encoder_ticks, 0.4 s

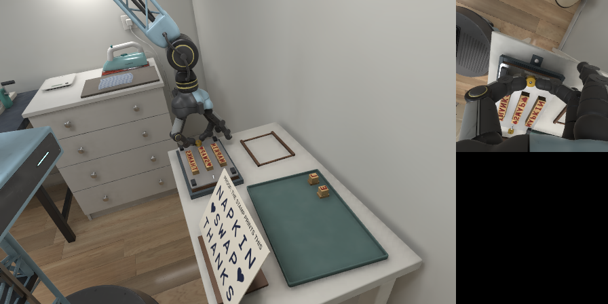R joints -60 39 -26 118 33 32 -20, 502 356 40, -2 0 -100, 87 49 -2, 14, tips 0 -22 158, 30 95 176, 0 16 159, -30 95 177. Torso joints 488. Base. Camera 584 -400 502, 1 82 -57, 99 -9 -12
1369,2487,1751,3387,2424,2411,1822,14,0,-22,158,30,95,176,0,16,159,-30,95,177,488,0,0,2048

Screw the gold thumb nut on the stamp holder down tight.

1236,2516,1626,3420,2546,2374,2202,0,0,-17,156,30,95,176,0,9,157,-30,95,177,487,0,0,2048
